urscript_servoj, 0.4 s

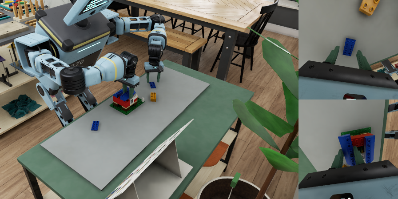R joints 124 15 -93 102 94 -88 -4, 442 -4 115, -1 -1 -100, -100 -2 1, 31. L joints 116 64 -97 126 82 -83 19, 408 282 48, -1 0 -100, -70 -72 0, 54. Torso joints 365. Base. Camera 1175 -880 938, -45 66 -60, 81 59 4
servoj([2.1634, 0.2597, -1.6249, 1.7868, 1.6388, -1.5280, -0.0670]) # right
rq_move(184) # right
servoj([2.0286, 1.1164, -1.6986, 2.2033, 1.4388, -1.4420, 0.3260]) # left
rq_move(129) # left
set_torso([0.365])
set_base([0.000, 0.000, 0.0000])

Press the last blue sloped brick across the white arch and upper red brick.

servoj([2.1577, 0.2050, -1.6438, 1.7640, 1.6305, -1.4984, 0.0153]) # right
rq_move(253) # right
servoj([2.0310, 1.1179, -1.6969, 2.2051, 1.4407, -1.4432, 0.3259]) # left
set_torso([0.364])
